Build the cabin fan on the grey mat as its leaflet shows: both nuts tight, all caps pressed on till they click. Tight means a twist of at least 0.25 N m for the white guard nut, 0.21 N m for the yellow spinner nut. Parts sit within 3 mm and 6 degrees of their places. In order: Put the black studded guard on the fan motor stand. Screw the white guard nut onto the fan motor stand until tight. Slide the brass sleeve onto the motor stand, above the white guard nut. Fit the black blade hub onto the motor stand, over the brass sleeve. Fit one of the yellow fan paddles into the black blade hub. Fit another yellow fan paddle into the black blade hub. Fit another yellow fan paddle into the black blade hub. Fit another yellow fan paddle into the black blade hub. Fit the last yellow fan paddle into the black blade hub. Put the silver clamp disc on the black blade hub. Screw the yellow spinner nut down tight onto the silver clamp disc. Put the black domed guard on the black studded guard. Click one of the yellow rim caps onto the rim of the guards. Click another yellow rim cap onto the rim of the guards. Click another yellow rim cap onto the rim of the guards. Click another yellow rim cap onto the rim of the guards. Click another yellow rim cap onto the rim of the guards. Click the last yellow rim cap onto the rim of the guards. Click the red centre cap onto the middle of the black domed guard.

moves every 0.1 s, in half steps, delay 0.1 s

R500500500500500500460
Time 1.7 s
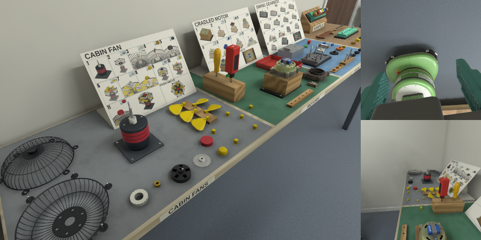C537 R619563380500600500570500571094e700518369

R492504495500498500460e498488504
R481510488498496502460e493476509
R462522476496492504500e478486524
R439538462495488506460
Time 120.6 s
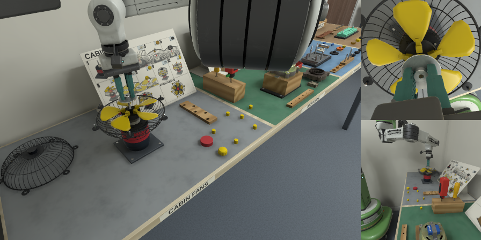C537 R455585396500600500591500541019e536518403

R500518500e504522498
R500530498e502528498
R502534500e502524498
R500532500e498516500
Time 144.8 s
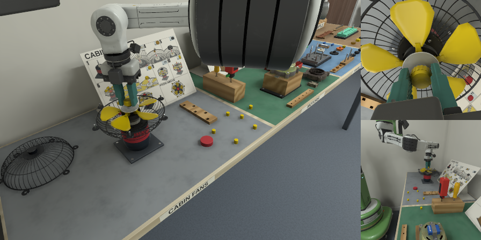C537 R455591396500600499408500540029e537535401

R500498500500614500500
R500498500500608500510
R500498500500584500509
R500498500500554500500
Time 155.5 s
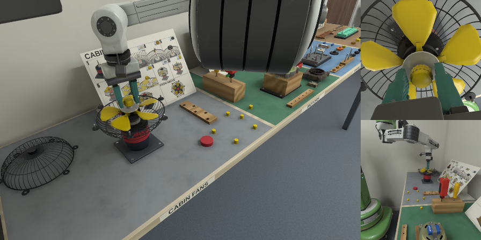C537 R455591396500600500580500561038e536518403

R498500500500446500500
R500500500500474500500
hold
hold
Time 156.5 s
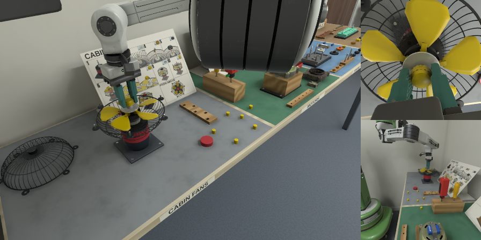C537 R455591396500600501588500548029e536519403

R500498498500610500500
R500498498500608500500
R500498498500608500500
R500498498500610500500
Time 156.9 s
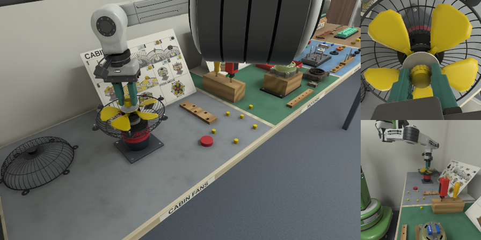C537 R455591396500600500596500471029e536521403

R500498498500610500500
R500498498500610500500
R500498498500610500500
R498498500500608500500e502516500
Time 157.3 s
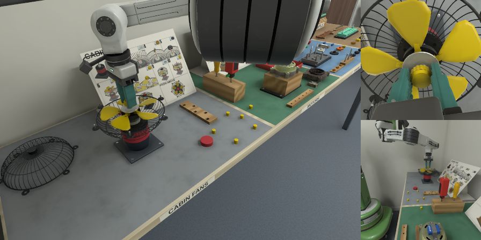C537 R455591396501600500547500412029e536523403

R498498500500608500500
R498498500500610502500
R498498500502610502500
R498498500502610500500e504520496
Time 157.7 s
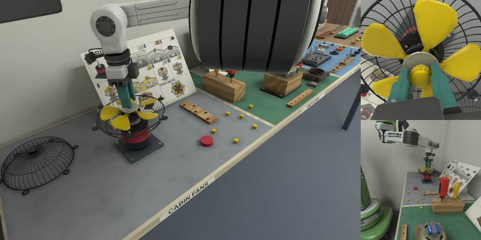C537 R455591396500600500470500405029e537526402

R498498500500610500500
R498498500500610500500
R500498500500608500500
R500498500500608500500
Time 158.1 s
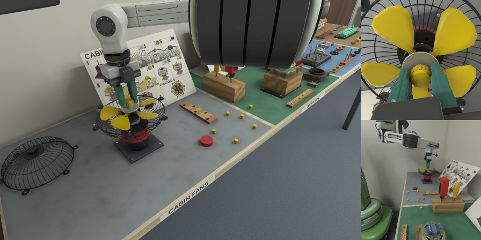C537 R455591396500600500411500454029e537530402

R500498498500610500500
R500498498500606500500
R500498498500582500500
R500498500500556500500
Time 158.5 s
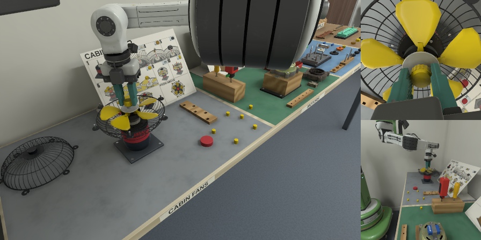C537 R455591396500600500404500526029e537533401

R500498500500530500500
hold
R500498500
hold
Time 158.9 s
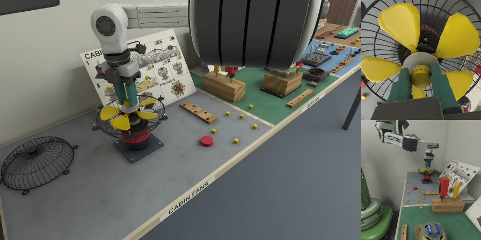C537 R455591396500600499410500543029e537533401

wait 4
R500496500
hold
hold
R500496500500512500500e504510498
R500496500500522500500
R500496500500526500500
R500498500502526500500
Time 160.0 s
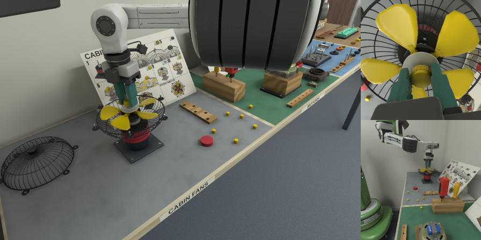C537 R455591396500600499414500552029e537535401

R500498500500518500500
hold
hold
R500498500500528500500
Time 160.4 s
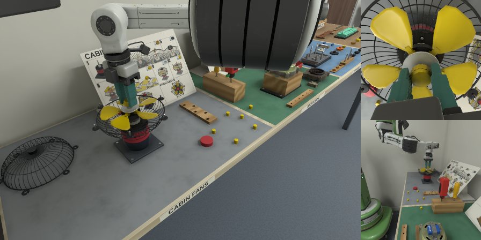C537 R455591396500600499420500560029e537535401

R500498500500558500500
R500498500500572500500
R500498500502572500500
R500498500500560500500
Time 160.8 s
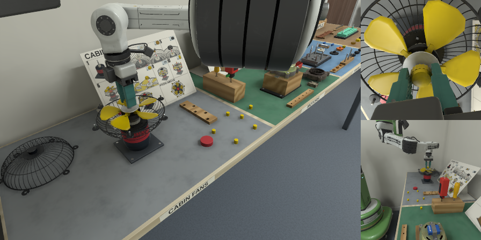C537 R455591396500600500448500586030e537538400

R500500500500544500500
R500500500500526500500
hold
hold
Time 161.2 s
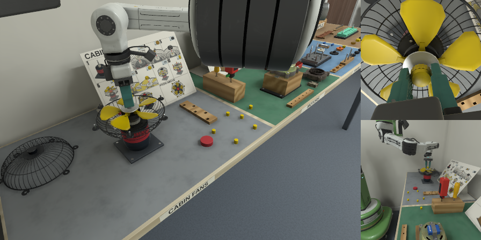C537 R455591396500600500473500596029e537539400

hold
hold
hold
hold
R500502500
hold
hold
R500502500500500500510
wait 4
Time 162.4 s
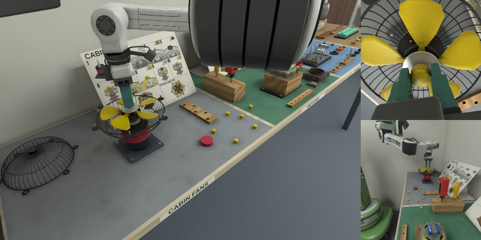C537 R455591396500600500474500596033e537539400

hold
hold
hold
R500498498500476500500
R500498498500434500500
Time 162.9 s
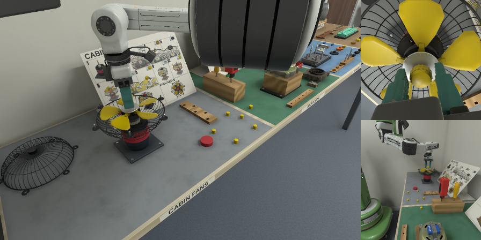C537 R455591396500600500468500595038e537539400

R500500500500402500500
R500500500500390500500
R500498500500388500500e502484504
R500498500500388500500
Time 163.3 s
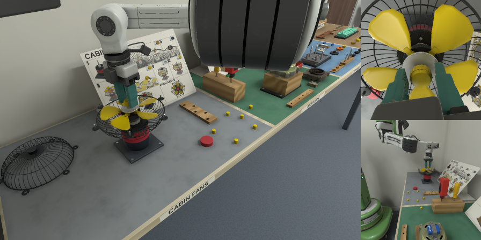C537 R455591396500600500412500547038e537534401

R500500500500388500500
R500500500500388500500
R502500498500388500500
R502498500500388500500
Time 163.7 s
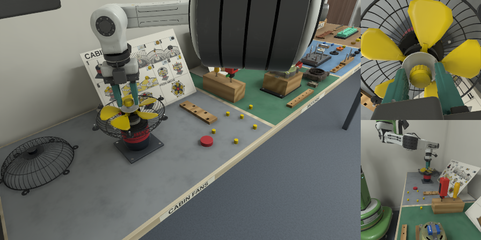C537 R455591396500600500405500469038e537530402

R500498500500390500500
R500500500500390502500
R500500500500388502500e502492500
R500500500500388500500
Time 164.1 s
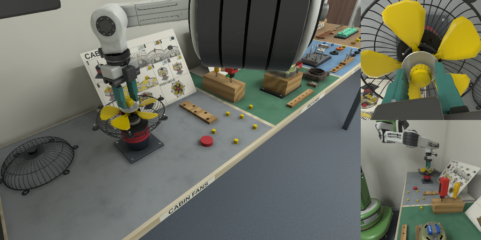C537 R455591396500600500457500410038e537526402

R500498500500404500477
R500498500500432500500
R500498500500462500500
R500500500500484500500
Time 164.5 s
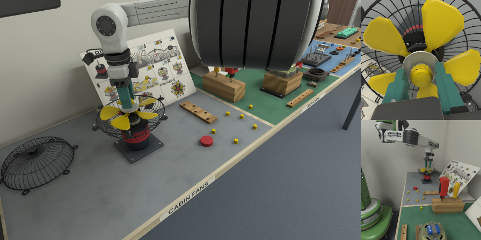C537 R455591396500600500508500400033e536524403

hold
hold
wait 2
R500500500500508500500
R500500500500514500500
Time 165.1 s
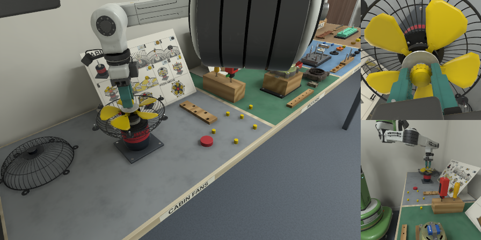C537 R455591396500600500508500400029e537524403

R500500500500514500500
R500500500500512500500
R500500500500508500500
R500500500500506500500
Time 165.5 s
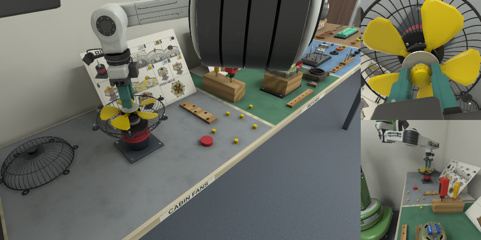C537 R455591396500600500501500400029e537524403

hold
hold
R500500500500508500500
R500500500500514500500
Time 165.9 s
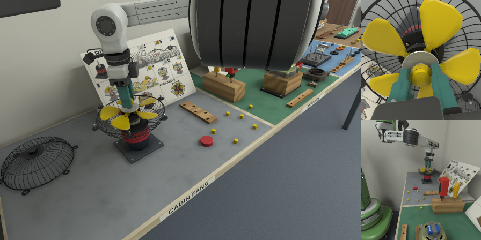C537 R455591396500600500498500400029e537524403

R500500500500514500500
R500500500500512500500
R500500500500508500500
hold
